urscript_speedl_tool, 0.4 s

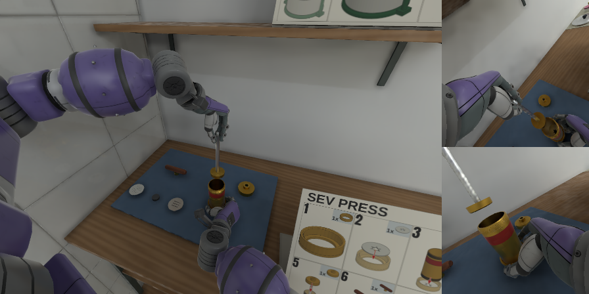R -12 547 401, -41 56 72, 87 0 49, 40, tips 15 10 124, 15 85 125, 7 45 62, -10 43 55. L -11 289 439, 2 100 2, -68 3 -73, 0, tips 15 -36 124, 24 -56 126, 6 -48 124, -10 -42 56. Base. Camera 574, 0 59 80, 100 0 0

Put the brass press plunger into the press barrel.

speedl(in_tool([0.000, 0.000, 0.000, 0.00, 0.00, 0.00]), a=5) # right
rq_move(190) # right
set_thumb([0.000, 0.000, 0.000]) # right
set_index([0.000, 0.000, 0.000]) # right
set_middle([0.000, 0.000, 0.000]) # right
set_ring([0.000, 0.000, 0.000]) # right
speedl(in_tool([0.037, 0.054, 0.021, 0.00, 0.00, 0.00]), a=5) # left
rq_move(255) # left
set_thumb([0.000, 0.000, 0.000]) # left
set_index([0.000, 0.000, 0.000]) # left
set_middle([0.000, 0.000, 0.000]) # left
set_ring([0.000, 0.000, 0.000]) # left
set_base([0.000, 0.000, 0.000])
